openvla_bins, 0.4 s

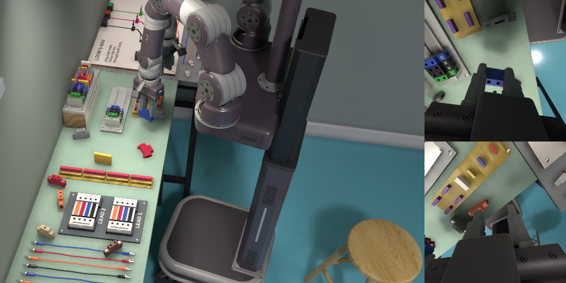R -176 -265 1973, -11 69 72, 59 -54 61, 37. L -220 -113 1849, -11 68 72, 82 47 -32, 29. Base. Camera 1378, 11 -69 -72

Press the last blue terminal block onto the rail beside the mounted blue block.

128 128 128 128 128 128 101 67 89 144 134 78 76 0 128 128 128
